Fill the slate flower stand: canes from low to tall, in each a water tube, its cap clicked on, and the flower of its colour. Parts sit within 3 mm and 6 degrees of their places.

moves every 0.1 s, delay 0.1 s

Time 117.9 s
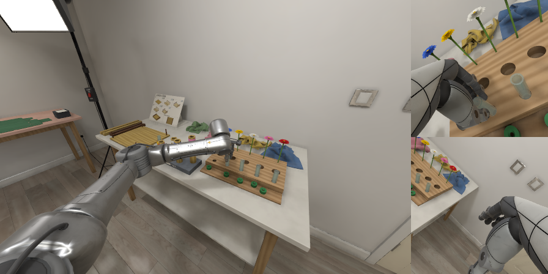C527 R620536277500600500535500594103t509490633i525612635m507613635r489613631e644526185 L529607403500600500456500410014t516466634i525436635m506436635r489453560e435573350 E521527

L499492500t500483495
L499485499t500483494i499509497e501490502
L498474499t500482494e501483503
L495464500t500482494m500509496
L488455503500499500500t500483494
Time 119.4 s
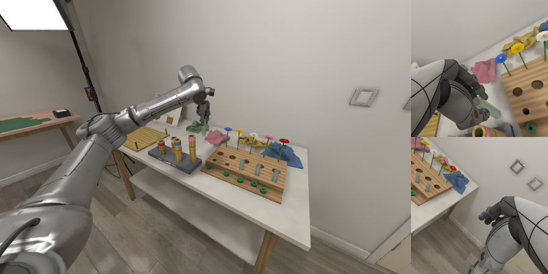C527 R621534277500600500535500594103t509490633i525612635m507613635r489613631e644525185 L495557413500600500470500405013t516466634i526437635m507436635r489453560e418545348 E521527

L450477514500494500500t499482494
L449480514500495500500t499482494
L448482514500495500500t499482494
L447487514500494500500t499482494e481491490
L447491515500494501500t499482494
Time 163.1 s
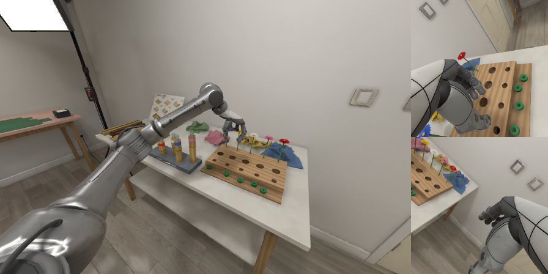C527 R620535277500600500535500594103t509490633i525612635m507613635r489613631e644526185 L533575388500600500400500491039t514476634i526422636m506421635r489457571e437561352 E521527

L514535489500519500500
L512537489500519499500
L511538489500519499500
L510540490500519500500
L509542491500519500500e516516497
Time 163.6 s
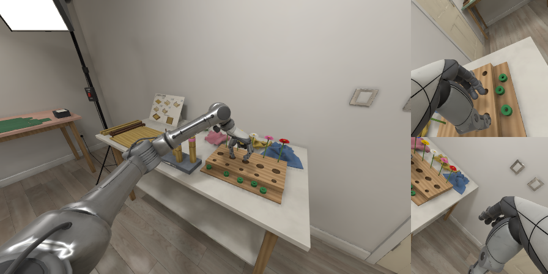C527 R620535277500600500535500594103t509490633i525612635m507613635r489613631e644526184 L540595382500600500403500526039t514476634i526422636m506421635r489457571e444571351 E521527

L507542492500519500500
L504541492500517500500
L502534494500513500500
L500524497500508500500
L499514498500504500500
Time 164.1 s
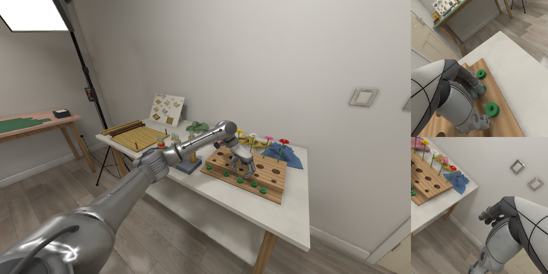C527 R620535277500600500535500594103t509490633i525612635m507613635r489613631e644526184 L542614380500600500413500550039t514476634i526422636m506421635r489457571e449578350 E521527

hold
hold
hold
L499499500
L499500500t500498500i500502500m500501500
L498504499t501495500i500505500m500504500
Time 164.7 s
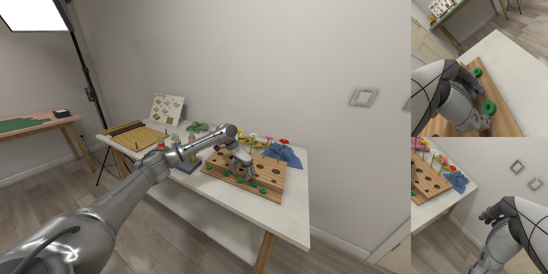C527 R620535277500600500535500594103t509490633i525612635m507613635r489613631e644526185 L542616379500600500414500552039t514476634i526422636m506421635r489457571e450580349 E521527

L497509497t501495500i500505500
L498512498t501495500i500505500m500504500
L498512499t501496500i500505500m500504500
L499507499t501496500i500505500m500504500
L499502499t501496500i500506500m500504500
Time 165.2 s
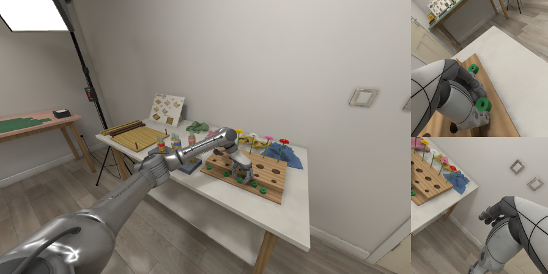C527 R620535277500600500535500594103t509490633i525612635m507613635r489613631e644526185 L542622379500600500414500551025t515469634i526429636m506428635r489457571e450583348 E521527

Lt500501500i500501500m500504500
Lt500499499i500502499m501500500
Lt501488497i499506498m500504498r500499499
Lt502477493i498511496m500508496r500500497
Lt503471490i498515495m499512495r500500497
Lt503473490r500500497
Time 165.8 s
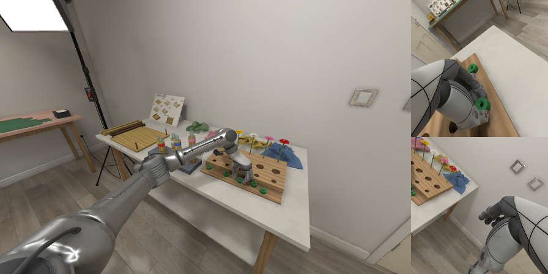C527 R620535277500600500535500594103t509490633i525612635m507613635r489613631e644526185 L542622379500600500414500551020t516467634i526432635m507430635r489457569e450583348 E521527

Lt502474490m499512495r500500497
Lt502474490r500500497
Lt502474491m500513495r500500497
Lt502474491r500499497
L499499499t502474490r500499497
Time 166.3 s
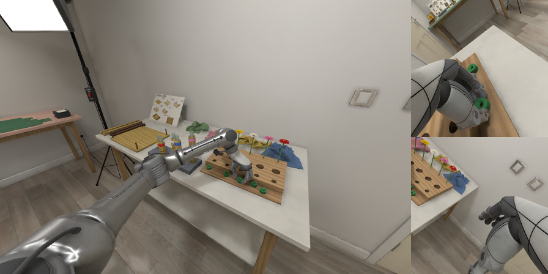C527 R620535277500600500535500594103t509490633i525612635m507613635r489613631e644526185 L542622379500600500414500551019t516466634i527433635m506430635r489456564e450583348 E521527

L499493499t502474490
L498485500500500499500t502474490r500499498
L494472504500498499500t502474490
L489462508500494500500t502474490r500499499
L482456513500490500500t502474490r500498499
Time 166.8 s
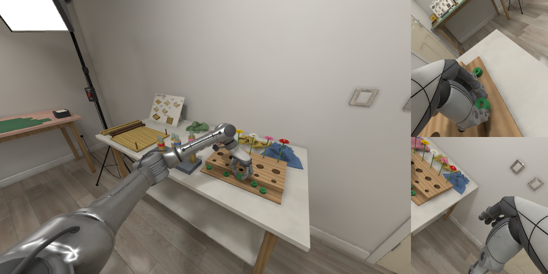C527 R620535277500600500535500594103t509490633i525612635m507613635r489613631e644526184 L540612381500600500412500548019t516466634i527433635m507430635r489455561e448578350 E521527

L476455516500487500500t502474490
L470457519500485500500t502474490
L467460521500484500500t502474490e474477502
L465463523500483500500t502474490
L464464524500483500500t502474491
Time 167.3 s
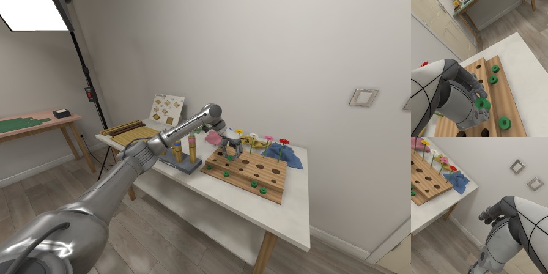C527 R620535277500600500535500594103t509490633i525612635m507613635r489613631e644526184 L527592390500600500403500526019t516466634i527433635m507430635r489453560e438570351 E521527

L462467524499482500500t502474491
L460469524500482500500t502474490
L459471525500482500500t502474490
L458472525500482500500t502474490
L458474525500481500500t502474490
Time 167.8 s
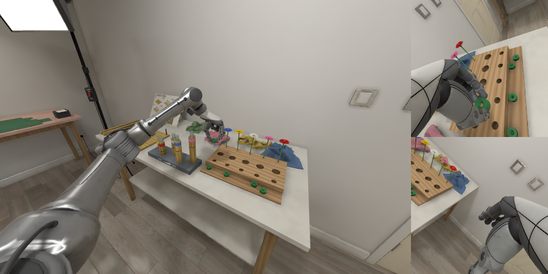C527 R620535277500600500535500594103t509490633i525612635m507613635r489613631e644526185 L508576403500600500400500494019t516466634i527433635m507430635r489453560e425560350 E521527

L457476525500481500500t502474490
L457479526500481500500t502474490
L456480526500482500500t502474490
L455481526501482501500t502474490
L455482525501481501500t502474490e487486494
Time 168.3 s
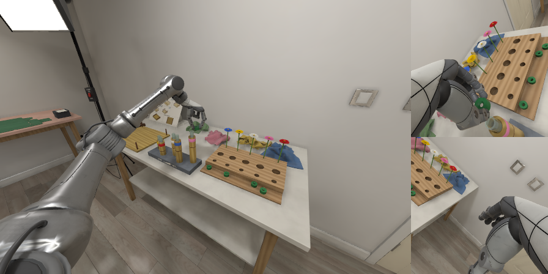C527 R621535277500600500535500594103t509490633i525612635m507613635r489613631e644526185 L485565417501600499408501461019t516466634i527433635m507430635r489453560e415553347 E521527

L455485525501481500500t502474490e489485496
L454487526500481500500t502474490
L453490527500481500500t502474490
L453492527501481501500t502474490
L452495526501482501500t502474490
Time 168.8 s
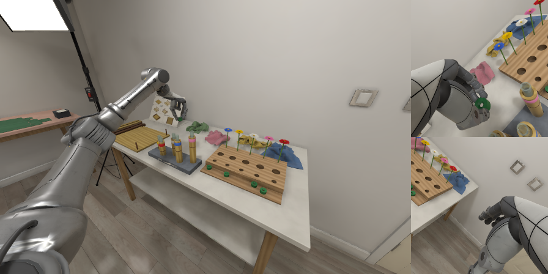C527 R621535277500600500535500594103t509490633i525612635m507613635r489613631e644526185 L462558431502600499427500432019t516466634i527433635m507430635r489453560e410546344 E521527

L452498526501482501500t502474490
L452503526501482501500t502474490
L453509526501482501500t502474490
L455516524500483501500t502474490
L458523522501484501500t502474490
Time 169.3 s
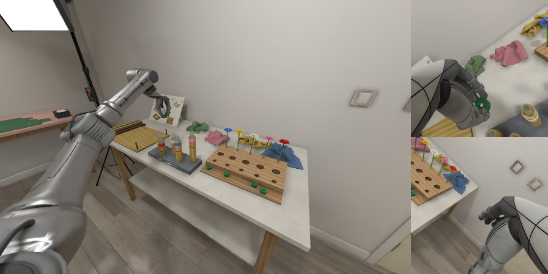C527 R621535277500600500535500594103t509490633i525612635m507613635r489613631e644526185 L437560445501600499452500412019t516466634i527433635m507430635r489453560e410543344 E521527

L465533517501484501500t502474490
L473541512501485501500t502474490
L484545506501488501500t502474490e488525497
L494544501501492501500t502474490e486524495
L499533498t502474490
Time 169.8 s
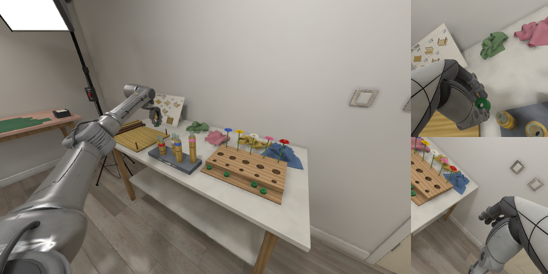C527 R621535277500600500535500594103t509490633i525612635m507613635r489613631e644526184 L422579452501600499476500403019t516466634i527433635m507430635r489453560e409550344 E521527

L500521498500499500500t502474490
L501509498t502474490m500513494
Lt502474490
Lt502474490
Lt502474490
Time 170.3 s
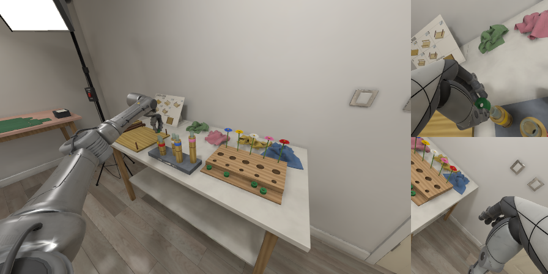C527 R621536277500600500535500594103t509490633i525612635m507613635r489613631e644526184 L422587452501600499478499403019t516466634i527434635m507430634r489453560e405556343 E521527

Lt502474490
Lt502474490
Lt502474490
Lt502474490i497512496
Lt502474490
Lt503474490
Lt503474490i497513496
Lt503474490
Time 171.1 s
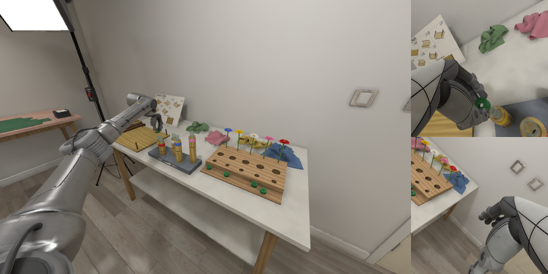C527 R621536277500600500535500594103t509490633i525612635m507613635r489613631e644526184 L422587452501600499478500403019t516466634i526433635m507430634r489453560e406556343 E521527

L501501498t504467486i497517494m498517493
L501505498501500500500t504465484i497518493m498518492
L501510497501500499500t504464484
L501513497t504465484i497518493
L500514497501500499500t504465484
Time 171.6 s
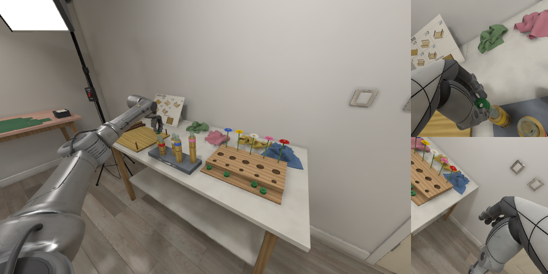C527 R621536277500600500535500594103t509490633i525612635m507613635r489613631e644526185 L423590451501600500478500403018t516466634i525433635m505430634r489453560e404558342 E521527

L501511498t504465484
L500509498t504465484
L500507499t503465484
L500507499t503465484
L500507499t503465484
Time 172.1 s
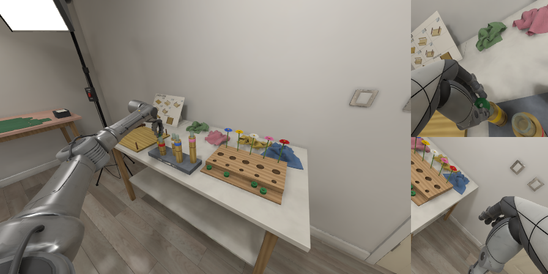C527 R621536277500600500535500594103t509490633i525612635m507613635r489613631e644526185 L423595451502600501478502403018t516465634i525433635m505430634r489453560e402561341 E521527

L500510499t503466485
L499512499t503466485
L499513499t503466484
L499512500t504465484m501517493
Lt504465484
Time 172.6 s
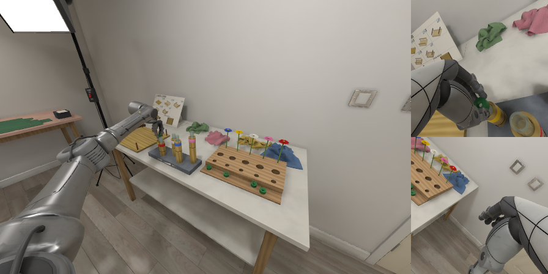C527 R621536278500600500535500594103t509490633i525612635m507613635r489613631e644526186 L423596452502600502478503403018t516465633i525433635m505430634r489453560e402562342 E521527

Lt504465484
Lt504465484
L499508499t502481494i499510497m500509497
L500502499t500500501i499500500m500501500
L500499499t500501500i500499500m499500500
L500498499m500499500
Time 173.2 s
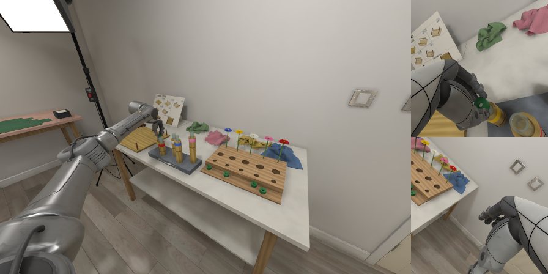C527 R621536278500600500535500594103t509490633i525612635m507613635r489613631e644526185 L423596452502600501478502403020t516467634i526433635m507430634r489453560e403562342 E521527

Lt500499499i500499500m500499500
L500499498t500500499i500499500m500499500
Lt499504500i500495500m500495500
Lt499508500i500490500m500491500r500502505
Li500492500
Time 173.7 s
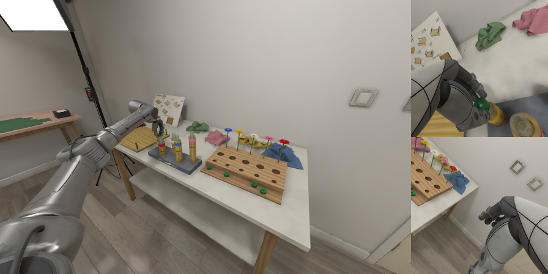C527 R621535277500600500535500594103t509490633i525612635m507613635r489613631e644526185 L424595451502600501478501403025t515469633i526430635m506427635r489453560e402562341 E521527

Li500496500m501497501r500501506
Lt500501501m500501501r500501506
Li500501500m500503500r500501505
L500498499t500500501i500499500m500502500r500501504
L500493499i500499500r500501502
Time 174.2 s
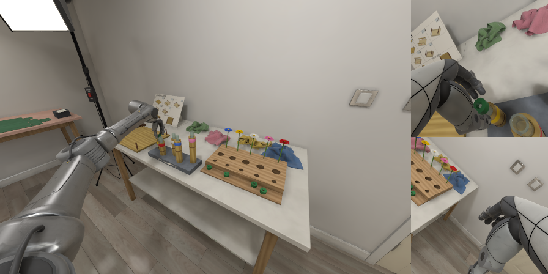C527 R621535277500600500535500594103t509490633i525612635m507613635r489613631e644526184 L424595451502600501478501403038t514476634i526422635m507421636r489456569e402562341 E521527

L500485498
L502472495500502500500
L505461491500505500500
L512457482500508500500
L519459473500511500500
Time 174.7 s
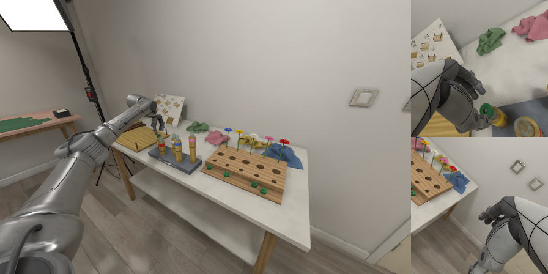C527 R621535277500600500535500594103t509490633i525612635m507613635r489613631e644526184 L425585450502600501474502403039t514476635i526422635m507422636r489457571e402557341 E521527

L526465466500513500500e483488489
L530471462499513500500e483490488
L533478460499513500500e487493492
L535482460499514499500e488496491
L538489460499514499500
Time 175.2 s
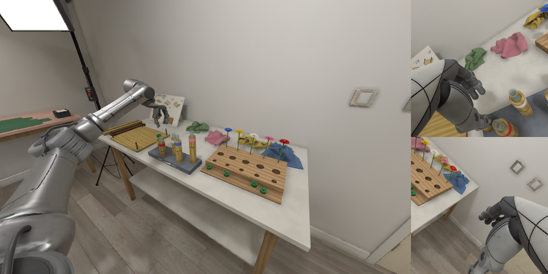C527 R621535277500600500535500594103t509490633i525612635m507613635r489613631e644526185 L440567431501600502452502412039t514476635i526421635m507422636r489457571e392551335 E521527

L539492460499515499500
L541497461499515500500
L542499462499515500500
L543503463498515500500
L543505464498515499500
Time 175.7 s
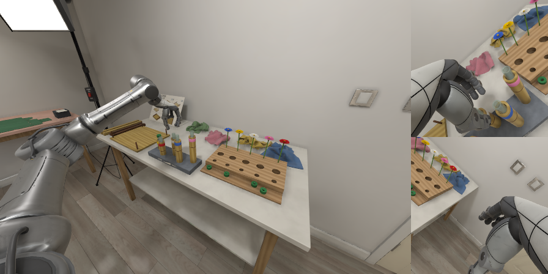C527 R621535277500600500535500594103t509490633i525612635m507613635r489613631e644526185 L461565412501600502431502427039t514476635i526421635m507422636r489457571e390551333 E521527

L544508466499516499500
L545511467499516499500
L546513469499516500500
L546514470499516500500e520510513
L546515472500515499500e520510512
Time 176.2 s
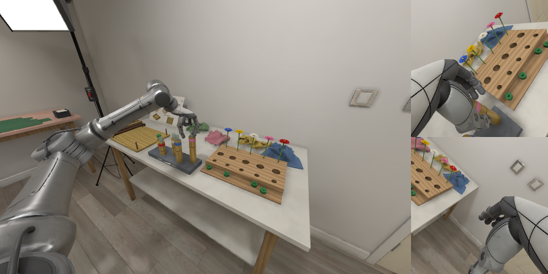C527 R621535277500600500535500594103t509490633i525612635m507613635r489613631e644526185 L482569397501600500415501447039t514476635i526421635m507422636r489457571e395555337 E521527

L545517473500515499500
L546519474500515499500
L546521475499515500500
L545521478500515500500
L545522479500515500500
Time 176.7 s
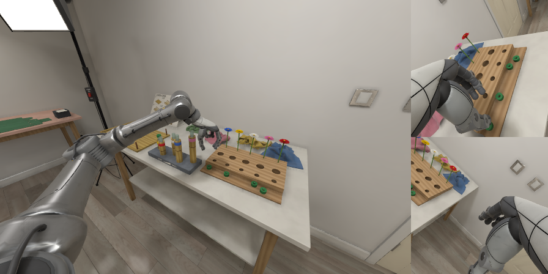C527 R621535277500600500535500594103t509490633i525612635m507613635r489613631e644526185 L508580382500600500403500474039t514476635i526421635m507422636r489457571e411563345 E521527

L545524480500515499500
L545524481500514499500
L544525482500514499500
L545526483500514500500
L544527484500513500500
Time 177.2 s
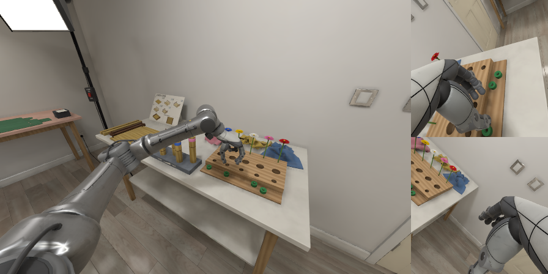C527 R621535277500600500535500594103t509490633i525612635m507613635r489613631e644526185 L530591373500600500400500498039t514476635i526421635m507422636r489457571e426570349 E521527

L544527485501513499500
L544528486501512499500
L543528487500512499500
L540527489500510499500
L535525491501507499500
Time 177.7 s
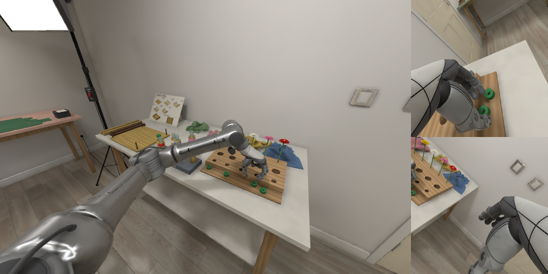C527 R620535277500600500535500594103t509490633i525612635m507613635r489613631e644526185 L553606366500600499402500521039t514476635i526421635m507422636r489457571e448577350 E521527

L524520493
L514513496
L505506499
hold
L498499500500500500500
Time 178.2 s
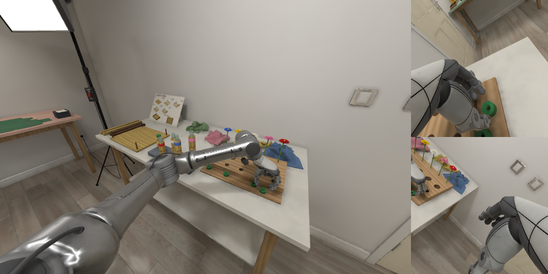C527 R620535277500600500535500594103t509490633i525612635m507613635r489613631e643525185 L565616363500600500404500528039t514476635i526421635m507422636r489457571e460581348 E521527

hold
hold
L499498499
hold
hold
L498499500
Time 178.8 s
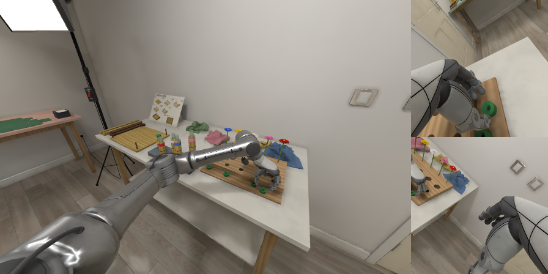C527 R620535277500600500535500594103t509490633i525612635m507613635r489613631e643526185 L565616363500600500404500528039t514476635i526421635m507422636r489457571e460581348 E521527

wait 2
L498499499
hold
L498501499t501495500i500504500m500504500
L498507498t501493500i500505500m500506500
L497512498i500505500m500506500
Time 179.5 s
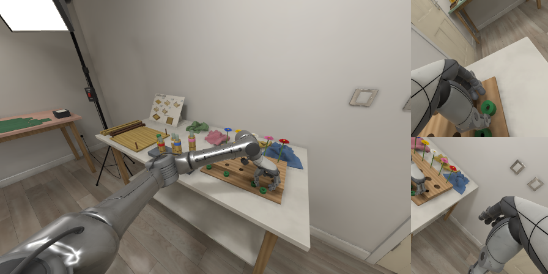C527 R620535277500600500535500594103t509490633i525612635m507613635r489613631e643526185 L565617363500600500404500528031t515472635i526425636m507425636r489457571e459582348 E521527

L498513498t501494500i500505500m500506500
L498510499t501495500i500505500m500506500
Lt500497500i500505500m500500499
Lt500500499i500503500m500499499
Lt501488496i499505498m500507497r500500499
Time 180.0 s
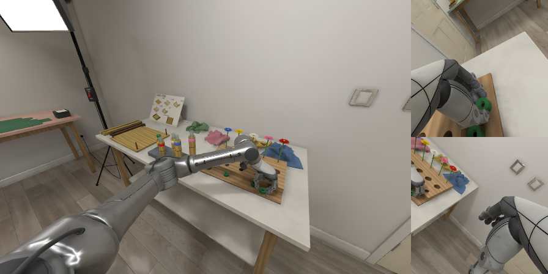C527 R620535277500600500535500594103t509490633i525612635m507613635r489613631e643526185 L565621363500600500404500528023t515469635i526430636m507429635r489457571e459584347 E521527

L499501500t502477492i498509496m500512496r500500497
Lt503474491i498511496m499514495
Lt502478493i499510497m499511496r500500497
Lt502476492i498511497m500512496r500500497
Lt503473490i498513496m500513495r500500497
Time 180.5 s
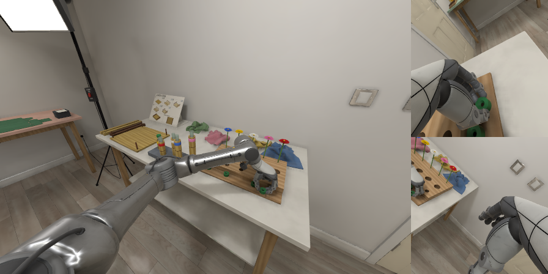C527 R620535277500600500535500594103t509490633i525612635m507613635r489613631e644526185 L565621363500600500404500528019t516467634i526431635m506431635r489457568e459585347 E521527

Lt503472489m500514495r500500497
Lt503472490r500499497
Lt503472490r500499497
L499500499t503472489r500499497
L499497499t503472489
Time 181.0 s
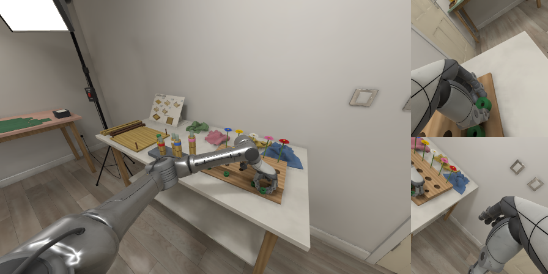C527 R620535277500600500535500594103t509490633i525612635m507613635r489613631e644526185 L565621363500600500404500528019t516466634i526431635m507431635r489456563e459584347 E521527

L498490499t503472489r500499498
L493479502t502476492i498512497m500513495
L485468507t501481494i498509497m500510496r499498499
L476461512t501481494e485476508
L468459516500499500500t501479493i498510497m499511496
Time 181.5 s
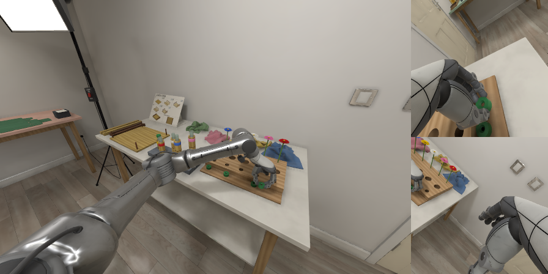C527 R620535277500600500535500594103t509490633i525612635m507613635r489613631e643526185 L561612365500600500404500528020t516466634i526431635m507431636r489454560e456581349 E521527

L464459519500496500500t502476492i498511497m499512495
L461462520499492500500t502473490i497513496m499514494
L459464521499489500500t502472490
L457465522500487500500t502473490
L457467523500486500500t502473490i498514495
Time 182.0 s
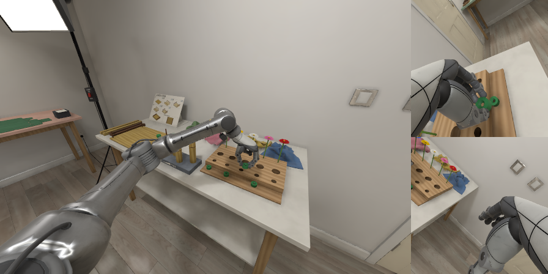C527 R620535277500600500535500594103t509490633i525612635m507613635r489613631e644526185 L542592375500600500401500515019t516466634i525431635m506431635r488453560e441570351 E521527

L457468523499486500500t502473490
L456470523499486500500t502473490
L455471524500486501500t501480494i498510497m501511496
L455473524500486501500t501481494m501510496
L454473524500485500500t501479493m500511496
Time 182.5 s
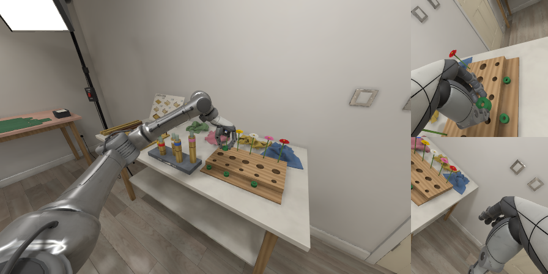C527 R621535277500600500535500594103t509490633i525612635m507613635r489613631e644526185 L519577388500600500401500490019t516466634i526431635m506431635r488453560e425561350 E521527

L454475525500485500500t501478493e473482492
L453476525500485500500t501480493m500510496
L453477525500485501500t501480493
L452479525500485501500t501480493
L452480525500484500500t500480493
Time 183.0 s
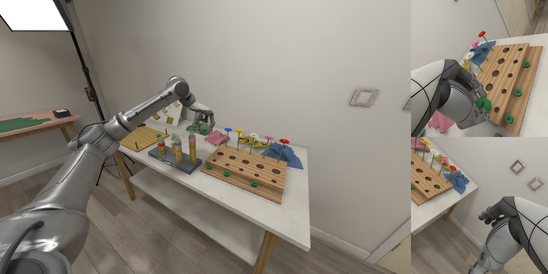C527 R621535277500600500535500594103t509490633i525612635m507613635r489613631e644526185 L496564401500600500407500463020t516467634i526431635m507431635r488453560e411553345 E521527

L451482526501484500500t500480493
L451483526501485501500t501477492i498511496m500511495
L451485526500485501500t501478493i498510497m500511496
L450487526500485500500t501476491i498511496m500512495
L449490526501485500500t501473490i498513496m499513494
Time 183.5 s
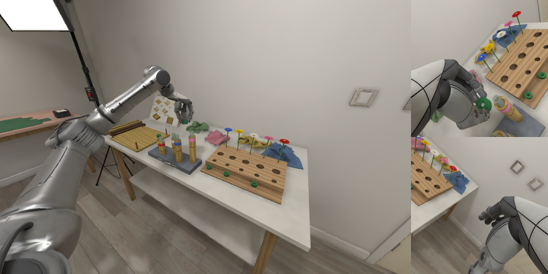C527 R621535277500600500535500594103t509490633i525612635m507613635r489613631e644526185 L470556415501600499421500439019t516467634i526431635m507431635r488453560e402547341 E521527

L449494525501486501500t501472489m499514494
L449497525500486501500t501472490e495492496
L451503525500486501500t501472490e496494497
L451511524501486501500t501473490i497514496
L457522520501487501500t501473489
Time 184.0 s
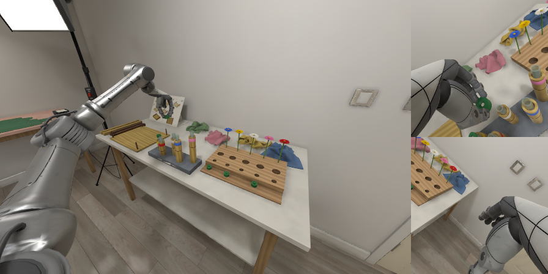C527 R621535277500600500535500594103t509490633i525612635m507613635r489613631e644526185 L444555429501600499439500421019t516466634i526431635m506431635r488453560e398543338 E521527

L466532515501489501500t501473489
L478540508501491501500t501473490i498514495
L489545501501494500500t501473490
L497540498501496500500t500476492i498513496m500512495
L500529497t500481494i498510497m500510496
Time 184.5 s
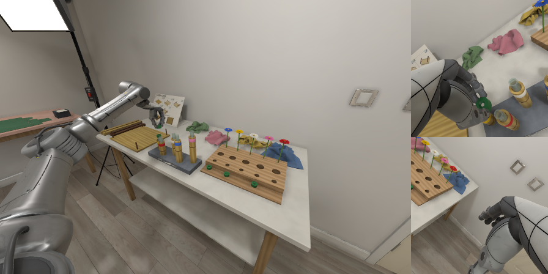C527 R621535277500600500535500594103t509490633i525612635m507613635r489613631e644526184 L431574434501600500453500412019t516466634i526431635m506431635r488453560e392551334 E521527

L501516498500500500500t500481494
Lt500480493i498509497
Lt500480493
Lt499480493
Lt499480494i498510497
Lt499480494
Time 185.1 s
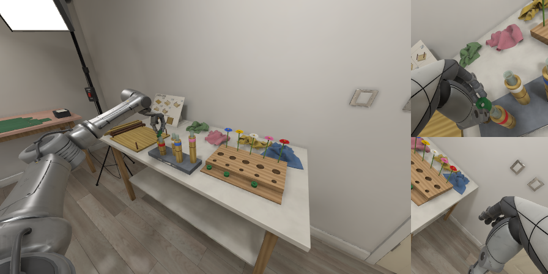C527 R621535277500600500535500594103t509490633i525612635m507613635r489613631e644526185 L431580434501600500453500412019t516467634i526431635m506431635r488453560e390555333 E521527

Lt499480494
L501500499t499480493
Lt499480493
Lt499480493
Lt499480494
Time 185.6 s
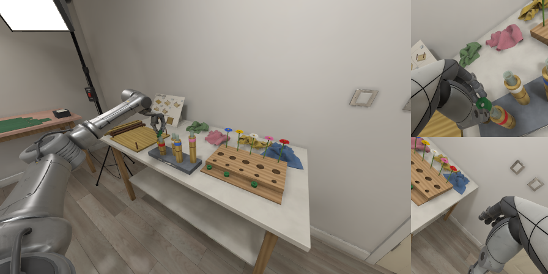C527 R621535277500600500535500594103t509490633i525612635m507613635r489613631e644526185 L432580434501600500453500412019t516467634i526431635m506431635r488453560e390555333 E521527

Lt499480494
Lt499477492i498512496m500511495
L500503498t500473490i498513496m500513495
L500508498501500500500t500473490
L499512498t500473490
L499513498502500501500t500473490i498514495
